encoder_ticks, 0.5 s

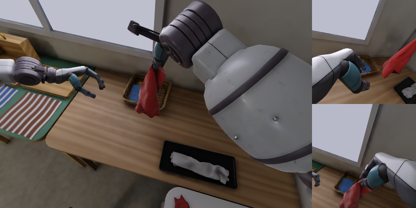R joints 132 51 -82 119 75 -66 67, 696 -54 442, 7 31 -95, 97 20 13, 0, tips 20 48 154, 30 65 155, 5 61 155. L joints 103 82 -87 129 70 -21 75, 616 204 221, 3 -78 -63, -100 -4 0, 42, tips 21 -27 153, 30 -90 154, 5 -89 155. Torso joints 409. Base. Camera 319 -219 777, 54 22 -81, 46 -88 7
3554,2624,1121,3401,2898,1295,2815,0,20,48,154,30,65,155,5,61,155,3216,2986,1054,3516,2840,1810,2901,42,21,-27,153,30,-90,154,5,-89,155,409,0,0,2048

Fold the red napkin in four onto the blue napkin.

3557,2628,1123,3409,2899,1292,2818,0,22,59,151,29,56,153,6,58,154,3216,2990,1055,3524,2831,1809,2909,42,21,-27,153,30,-90,154,5,-89,155,409,-48,-12,2049
